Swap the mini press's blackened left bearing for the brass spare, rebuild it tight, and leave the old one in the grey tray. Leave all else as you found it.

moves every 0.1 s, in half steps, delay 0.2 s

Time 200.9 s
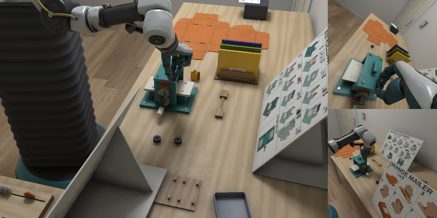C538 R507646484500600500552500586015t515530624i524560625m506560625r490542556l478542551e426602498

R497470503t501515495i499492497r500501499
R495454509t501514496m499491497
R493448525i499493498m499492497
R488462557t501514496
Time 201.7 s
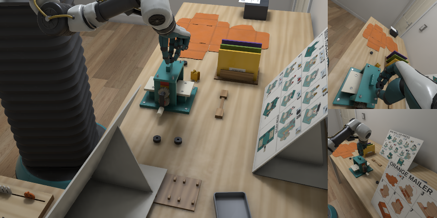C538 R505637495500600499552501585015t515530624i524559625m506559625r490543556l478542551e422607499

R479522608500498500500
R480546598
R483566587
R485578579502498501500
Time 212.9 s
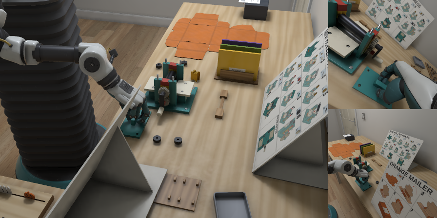C538 R476673465500600500596500474022t515528624i523565626m506565625r490542557l478541552e374616487

Ri500500499r500498504l500499504
hold
R501496502
Rr500501502l501500501
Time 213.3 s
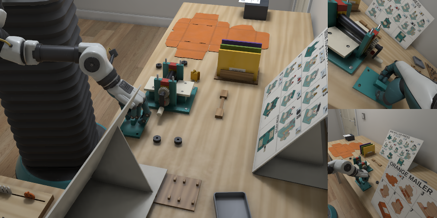C538 R476673465500600500596500474027t515526624i523568625m506567625r490539564l478539558e374616487

R499494502l501500501
Rt500499500i500501500m500502500
R499484502
R499470502
R501444504500496500500
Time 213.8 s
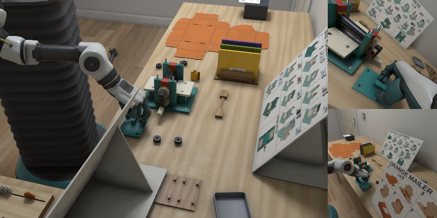C538 R476673465500600500596500474028t515525624i523568625m506568625r490540566l479539559e374616486

R504420509500492500500
R516410523500480500500
R527414543499462502500
R537424559502446501500
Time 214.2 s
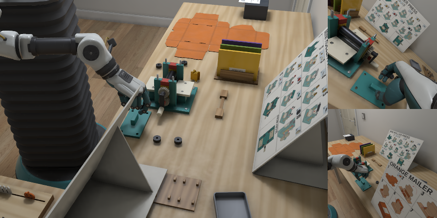C538 R477660466500600500598500478029t515525624i523569625m506569625r490540566l479539559e373606477

R545428567502436501500
R548442570500434500500
R548464572500432500500
R548482572500432500500
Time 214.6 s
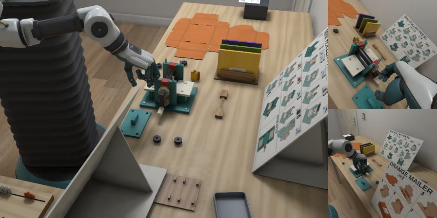C538 R485644478500600500598501519029t515525624i523569625m506569625r490540566l479539559e385605478

R550490573500430500500
R549494575500430500500
R547496574500432500500
R544498571500434500500
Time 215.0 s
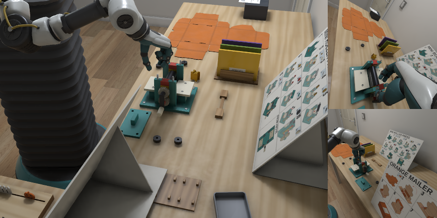C538 R496641493499600500576501565029t515525624i523569625m506569625r490540566l479539559e407613493

R541500566500436500500
R532504553501450498500
R518508537501468498500
R506508516500484500500
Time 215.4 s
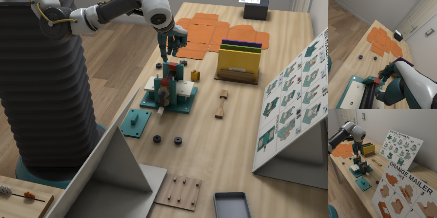C538 R506641508499600500537500593029t515525624i523569625m506569625r490540566l479539559e428609509

hold
R498496501
hold
hold
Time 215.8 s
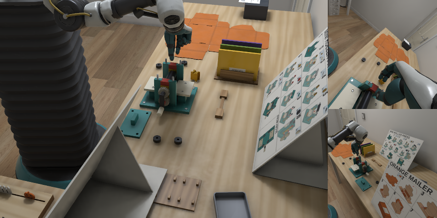C538 R508643511500600500526500596029t515525624i523569625m506569625r490540566l479539559e431607511

hold
R499510502
R498522501
R498534501
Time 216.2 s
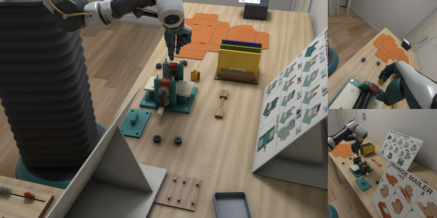C538 R508644511500600500527500596029t515525624i523569625m506569625r490540566l479539559e431608512

R498538501t500505500i500497500m500495500
R497530503
R498516501t500505500i500497500m500495500
R498504501t500504500i500497500m500495500
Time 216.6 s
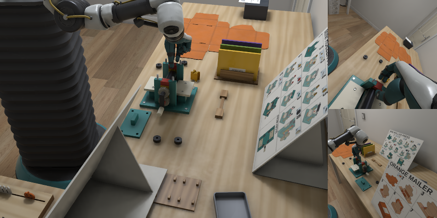C538 R508652511499600500527500596023t515528624i523567625m506566625r490540566l479539559e430609513

Rt500504500i500497500m500495500
Rt500504500i500497500m500498500
Rt500499500i500497501m500501500
Ri500496500
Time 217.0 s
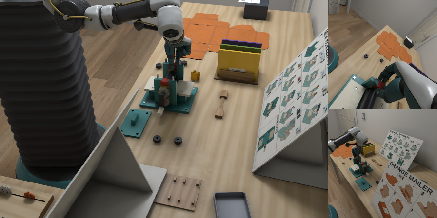C538 R508653511500600500527500596017t515531625i523563625m506562626r490540566l479539559e430609513

Rt500506499i500500499m500496499
Rt501513497i500498499m500494498r500500498l500500498
Rt502517495i499496498m500492497r500500497
Ri499494498l501500497
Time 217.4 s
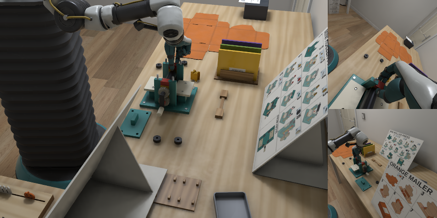C538 R508653511500600500527500596016t515531625i523563625m506562626r490540566l479539559e430609513

R497496503t501515495m499491497r500500497
Ri499494498r500500497l501501498
Rl500500498
Rr500500497l500500498
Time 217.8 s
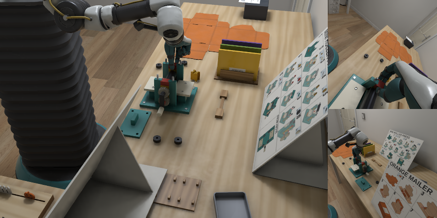C538 R508653511500600500527500596014t515533624i523562625m506562626r490540561l479540556e430609513

hold
R497488503r500501497l500501498
R497476503
R498464501
R498454501r499501499l500501498
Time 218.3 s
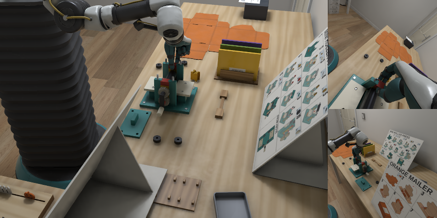C538 R507653511500600500527500596015t515532624i523562625m506561626r490540559l479540554e430609513

R498450508
R499450518498498499500
R500466535500494500500r500501499
R500492556500490500500
